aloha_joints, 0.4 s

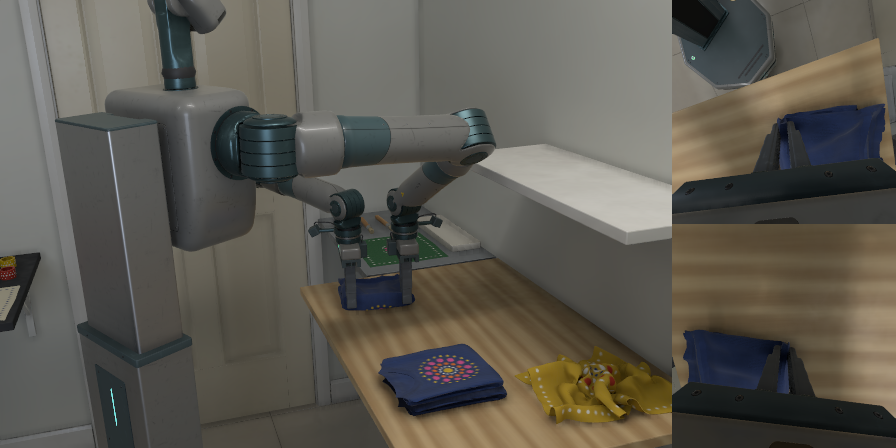R joints 88 22 -126 95 -96 54 116, 582 -122 21, 0 0 -100, -65 -76 0, 14. L joints 66 13 -98 103 63 -83 53, 472 -31 22, 1 0 -100, 65 76 1, 14. Torso joints 781. Base. Camera -724 -1213 764, 67 68 -30, 70 -71 -5
[1.146, 0.223, -1.705, 1.794, 1.101, -1.454, 0.917, 0.11, 1.537, 0.382, -2.194, 1.653, -1.676, 0.938, 2.021, 0.11, 0.781, 0.000, 0.000, 0.000]

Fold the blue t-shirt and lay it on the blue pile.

[1.145, 0.228, -1.706, 1.788, 1.103, -1.452, 0.908, 0.10, 1.534, 0.377, -2.191, 1.641, -1.670, 0.939, 2.012, 0.10, 0.780, 0.000, 0.000, 0.000]
